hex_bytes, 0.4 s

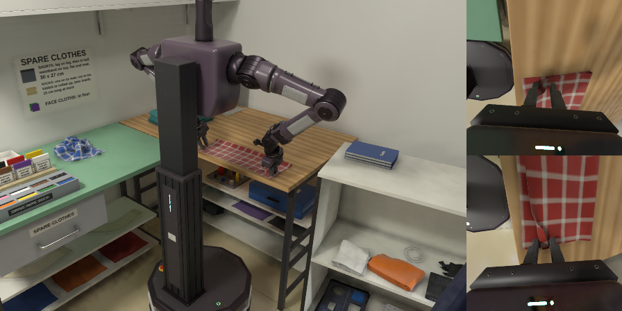R 203 839 1582, 14 93 35, 58 -36 73, 22. L -136 839 1857, 31 93 22, 58 -37 73, 24. Base. Camera 1661, 1 43 90, 100 -2 0

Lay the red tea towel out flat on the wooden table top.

81B7C17E0A877DC8339E77F67BF7D5A918297CD9CA800800800
